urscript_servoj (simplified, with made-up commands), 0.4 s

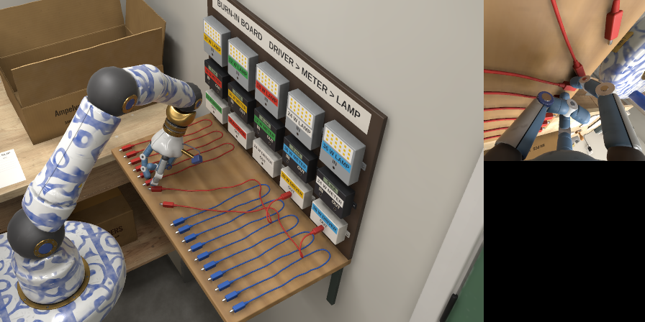R joints -3 35 23 100 -2 72 -154, 390 167 13, -45 -1 -89, -89 -1 45, 28, tips 0 28 102, 17 10 146, -16 10 146. Torso joints 527. Base. Camera 25 -831 1053, 40 61 -68, 85 -53 2
servoj([-0.0591, 0.6043, 0.4049, 1.7489, -0.0375, 1.2570, -2.6897])
rq_move(204)
set_thumb([0.000, 0.028, 0.102])
set_index([0.017, 0.010, 0.146])
set_middle([-0.016, 0.010, 0.146])
set_torso([0.527])
set_base([0.000, 0.000, 0.0000])

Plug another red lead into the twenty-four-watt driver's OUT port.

servoj([-0.0599, 0.6070, 0.4040, 1.7462, -0.0360, 1.2604, -2.6865])
rq_move(210)
set_index([0.011, 0.006, 0.147])
set_middle([-0.017, 0.010, 0.146])
set_base([0.000, 0.000, 0.0001])
